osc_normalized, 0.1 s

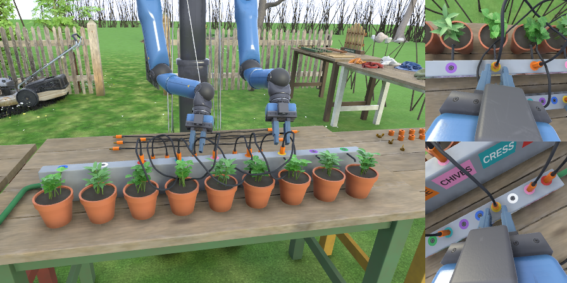R 567 -75 73, 62 -23 -75, -33 -94 2, 24. L 692 188 141, 64 -13 -76, -20 -98 -1, 24. Base. Camera 1506 -200 518, -90 18 -40, 18 98 2

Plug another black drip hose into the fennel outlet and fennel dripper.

[-0.049, 0.010, 0.042, -0.041, 0.061, 0.069, 0.48, -0.025, 0.006, 0.069, 0.066, 0.046, -0.052, 0.48, 0.000, 0.000, 0.000]
